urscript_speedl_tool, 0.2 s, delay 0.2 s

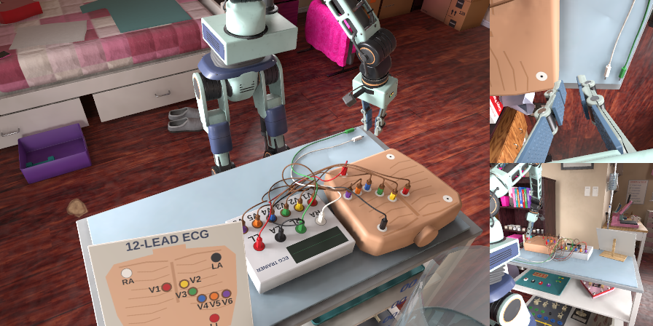R 367 687 872, 24 95 18, -69 4 72, 21. Base. Camera 860, 0 69 72, 100 0 0

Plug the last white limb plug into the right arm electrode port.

speedl(in_tool([0.010, 0.123, 0.057, 0.16, -0.62, 0.29]), a=5)
rq_move(216)
set_base([0.000, 0.000, 0.00])
